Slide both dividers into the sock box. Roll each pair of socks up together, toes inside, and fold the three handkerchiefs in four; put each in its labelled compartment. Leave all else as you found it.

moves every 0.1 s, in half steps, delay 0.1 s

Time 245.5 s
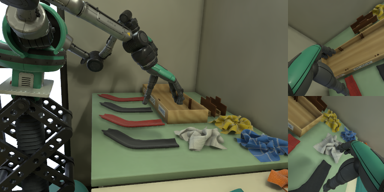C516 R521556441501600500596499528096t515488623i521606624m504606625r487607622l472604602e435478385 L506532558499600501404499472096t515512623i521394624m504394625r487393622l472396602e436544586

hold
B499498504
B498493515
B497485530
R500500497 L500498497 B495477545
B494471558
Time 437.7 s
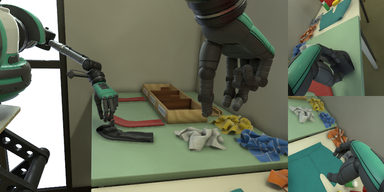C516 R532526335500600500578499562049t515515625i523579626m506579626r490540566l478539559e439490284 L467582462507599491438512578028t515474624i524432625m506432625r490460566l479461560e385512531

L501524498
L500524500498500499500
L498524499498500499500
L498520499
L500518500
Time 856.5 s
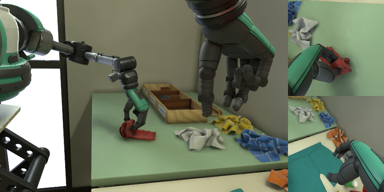C516 R532526335500600500578500562049t515515625i523579626m506579626r490540566l478539559e439490284 L493584449465593513414463535004t517459622i523439625m507441624r490457556l478458551e433527516

L518500496510488527500
L520504497510488527500
L520502497510488527500
L518504496509488529500t502478490
L518502496509486529500
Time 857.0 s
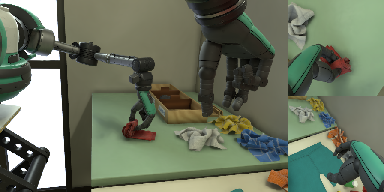C516 R532526335500600500578500562049t515515625i523579626m506579626r490540566l478539559e439490284 L496583449443581516423441523004t517459622i523439625m506441624r490457556l478458551e444527505

L517504497508486526500
L518506499506488522500i498514495
L518510499504488518500
L517510497504488515500
L513510500503490510500
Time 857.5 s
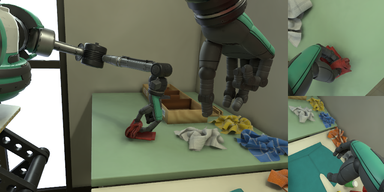C516 R532526335500600500578500562049t515515625i523579626m506579626r490540566l478539559e439490284 L500584448425565512436424511004t516460623i523440625m506441624r490457556l478458551e452527494

L508510499502494501500m499511495
L506510499501496496500
L506508499499496494500
L504504501
L502502501500498497500
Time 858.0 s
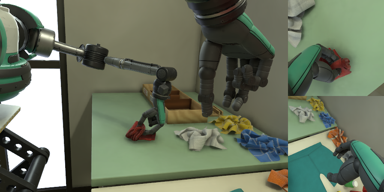C516 R532526335500600500578500562049t515515625i523579626m506579626r490540566l478539559e439490284 L503586447423564508437423507004t516460623i524440625m505442624r490457556l478458551e454528491

L500500500
hold
hold
hold
L503500500499500494500t502480491i498512496m500509496r500500501l500500501
L504502498498500486500t500491496i499507498m501504498r501502503l501502502e493494520
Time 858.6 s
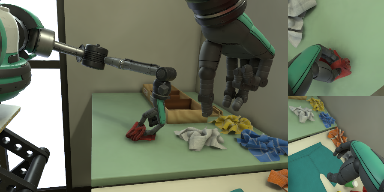C516 R532526335500600500578500562049t515515625i523579626m506579626r490540566l478539559e439490284 L503587447424565507436424506004t516460623i524440625m505442624r490457556l478458551e454528491

L504502498497500480500t499504501i500500499m501498501r500501505l501501504
L502500497498500479500t499508501i500498500m501497501r500502505l500502504
L501498498498500476500t499510501i500496500m500496501l500501503
L498498499497500470500t499508501i500497501m500496501r500500502
L497498500497500468500m500498500r500500502l501500502
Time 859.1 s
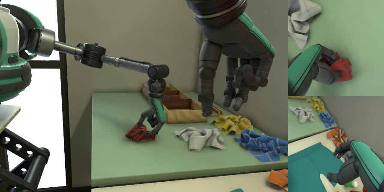C516 R532526335500600500578499562049t515515625i523579626m506579626r490540566l478539559e439490284 L504588447437577506423437508017t515469624i524437625m506437625r490459562l478460556e451527497

L496498502497500468500t500501500i500499500m500499500r500500502
L496498502497500468500r500500502l500500502
L496498499497500468500i500499500m500499500r500500502l500500502
L496498499495500469500
L494500501495500469500t500501500i500499500m500499500
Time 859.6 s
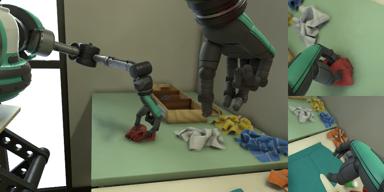C516 R532526335500600500578499562049t515515625i523579626m506579626r490540566l478539559e439490284 L505588447462592504408461509021t515471624i524435625m506435625r490459565l478461559e442528507

L494500501495500466500i500499500m500499500r500501501
L493500500496500465500t500501500i500499500m500499500
L493498500496500465500
L492498501496500465500t500501500i500499500m500499500e461502526
L492498501496500465500
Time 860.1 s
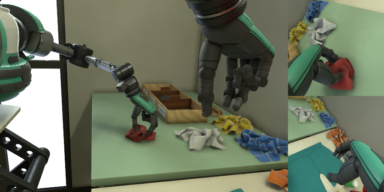C516 R532526335500600500578500562049t515515625i523579626m506579626r490540566l478539559e439490284 L504588447490599501401490510023t515472624i524434626m506434626r490460566l478461559e433530515

L492500501495500466500t500501500i500499500m500499500
L492502501495500466500t501501500
L493502500497500468500
L496500499498500479500
Lt500501501
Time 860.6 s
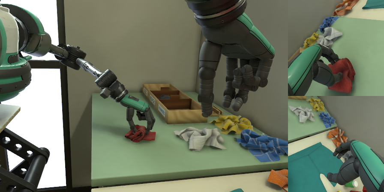C516 R532526335500600500578500562049t515515625i523579626m506579626r490540566l478539559e439490284 L504588447519598498402519510026t515473624i524433626m506433626r490460566l478461559e423532520

hold
L500502500500500500500
hold
Lt501500500
hold
L500502500
L502506501
L502508501t501501500
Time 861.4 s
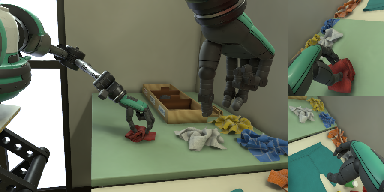C516 R532526335500600500578499562049t515515625i523579626m506579626r490540566l478539559e439490284 L504588447520598498403520510026t515474625i524433626m506433626r490460566l478461559e422533520

L500508500t501501499
L501506498
L501506498
hold
L500506500
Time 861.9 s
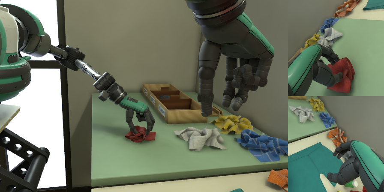C516 R532525335500600500578499562049t515515625i523579626m506579626r490540566l478539559e439490284 L504589447520598498403520510026t515474624i524433626m506433626r490460566l478461559e422533520

Lt501501501
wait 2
L503494500500500503500t501504501i500498500m500498500
L503482500501500506500t501505501i500497500m500497500
L503472500501500508500t501507501i500497500m500497500
L501468498500500510500
L498470499501500508500t500505500i500497500m500497500
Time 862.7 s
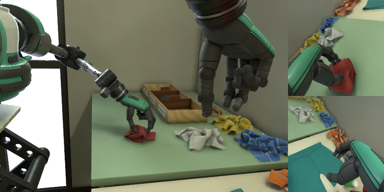C516 R532526335500600500578500562049t515515625i523579626m506579626r490540566l478539559e439490284 L504586447516599498402517510032t516477625i524430626m506430626r490460566l478461559e423532520

L494476498501500508500t499500500i500498500m500498500
L493480500501500508500t499501500i500496500m500496500
L493482502501500508500t499500500i500498500m500498500
L493482502501500508500t500503500i500496500m500496500
L494482501500500507500
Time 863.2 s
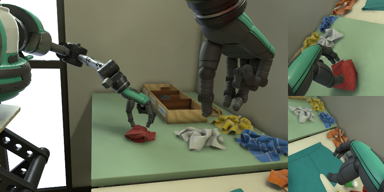C516 R532526335500600500578500562049t515515625i523579626m506579626r490540566l478539559e439490284 L503580447509600499401509510040t515481625i524426626m507426626r490460566l478461559e425529520

L496488499
L497496500500500503500
hold
hold
hold
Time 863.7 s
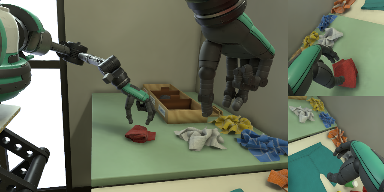C516 R532526335500600500578500562049t515515625i523579626m506579626r490540566l478539559e439490284 L502578447505600499401505510045t515483625i524423626m507423626r490460566l478461559e426528520

Lt500501500i500499500m500499500
L499502502
L497504500500500497500t500504500i500496500m500496500
L497506500
L497506500t500504500i500496500m500497500
L498506503t500504500i500496500m500496500
L496506502501500498500t500504500i500496500m500496500
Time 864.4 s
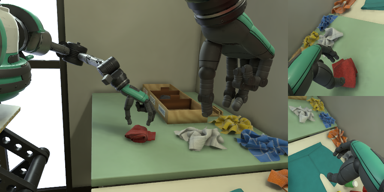C516 R532526335500600500578500562049t515515625i523579626m506579626r490540566l478539559e439490284 L501579447506600499401507510053t515487625i524419626m507419626r490460566l478461559e425528520

L496506502500500497500t500505500i500495500m500495500
L497506500m500496500
L499506502t500505500i500495500m500495500
L497504500t500506500i500495500m500495500
L496504502500500497500i500495500m500495500
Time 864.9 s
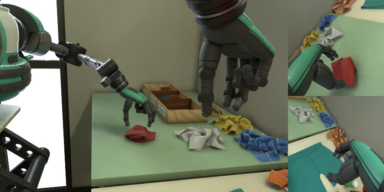C516 R532526335500600500578500562049t515515625i523579626m506579626r490540566l478539559e439490284 L501581447508600499401508510066t515493625i524412626m507412626r490460566l478461559e424529521

L496504502t500506500i500495500m500495500
L496506502i500496500m500495500
L497508500t500505500i500495500m500495500
L500510500
L500510500
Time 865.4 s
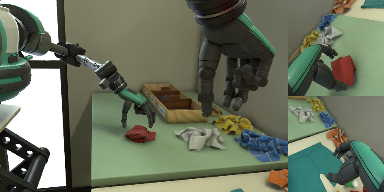C516 R532526335500600500578500562049t515515625i523579626m506579626r490540566l478539559e439490284 L500582448509600499401509510083t515502625i524404626m507404626r490460566l478461559e423529521

L500512500
L500512500t500502500i500498500m500498500
L500512500
L500512500
L498512499
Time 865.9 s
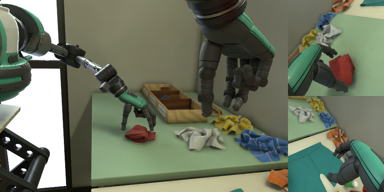C516 R532526335500600500578500562049t515515625i523579626m506579626r490540566l478539559e439490284 L500585448509600499401509510090t515506625i524400626m507401626r490460566l478461559e422531521

L498512499
L500512500t500502500i500498500m499497500e502498501
L499512502
L502510501
L500512500
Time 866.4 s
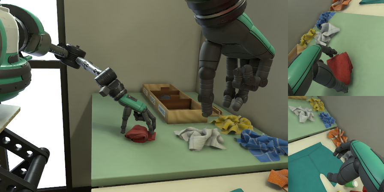C516 R532526335500600500578500562049t515515625i523579626m506579626r490540566l478539559e439490284 L500588448509600499401509510093t515507624i524398626m506399626r490460566l478461559e423531520

L500512500
L497512500t500498500i499501500m500502499
L497506500500500497500t500496501i499499500m501500500
Lt500489502i500503501m500504500r500500498l501500499
L497498500t500498500i500503500r500499500l501500500
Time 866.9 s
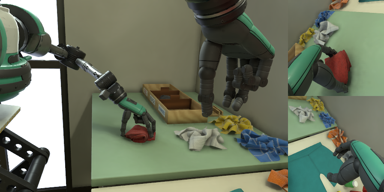C516 R532526335500600500578500562049t515515625i523579626m506579626r490540566l478539559e439490284 L500591448509600499401509510091t515506624i523399626m506399625r490460566l478461559e422532520

L496500499501500498500t500499499i500503500m500504500r500500501
L494500501t500501499i500500499m500504500r500500501
L494500501500500497500t500498499i500500498m500504499
Lt500499500i500500499m500501500
L497500500t500489501i500498500m500504500r500500498l500500499
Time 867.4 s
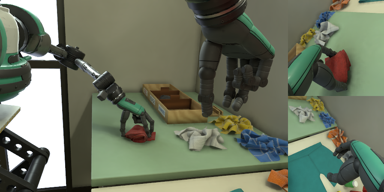C516 R532526335500600500578500562049t515515625i523579626m506579626r490540566l478539559e439490284 L499591448511599499401511510081t515501624i523404627m506405625r490460566l479461559e421533521

L497498500t500497500i500497499r500500499l500500501
L496500499500500497500t500497500i500504499m500505500r500500501
L496500499t500499499i500508499m500504500r500500501
L494500501t500497500i500509500m500505500
Lt500497500i500504500m500504500
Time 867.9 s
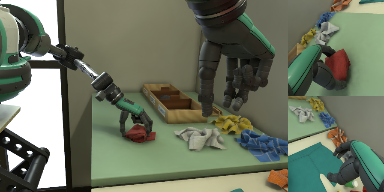C516 R532526335500600500578500562049t515515625i523579626m506579626r490540566l478539559e439490284 L498591448513599499401513510070t515495625i523408626m506411625r490460566l479461560e420533521

L497498500500500497500t500496500i500504500m500505500
L496500499i500503500
L494500501t500497500i500503500
Lt500497500i500501500m500502500
Lt501486499i500506500m500507499r500500498l500500498
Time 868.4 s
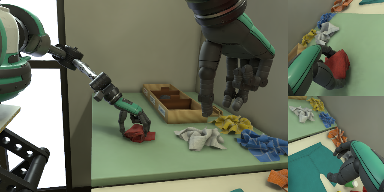C516 R532526335500600500578500562049t515515625i523579626m506579626r490540566l478539559e439490284 L497591448514599498401514510059t515490624i523415626m506417625r490460566l479461560e419533521

Lt501477497i500511499m500512498r500500497
Lt501482497r500500497l501500497
Lt500492499i500507499m500507499r500500497
Lt500500501i500504500m500505501r500500497l501500497
Lt499504501i500502500m500503501r500500497
